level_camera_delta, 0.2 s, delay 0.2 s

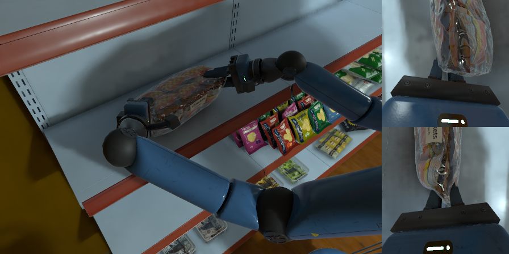R 51 508 657, -89 38 26, -37 -92 11, 23. L -121 506 546, 6 37 93, -2 93 -37, 18. Camera 1047, -1 73 68, 100 1 0

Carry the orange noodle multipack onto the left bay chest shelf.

R498511498500500502497 L501513501500500500498
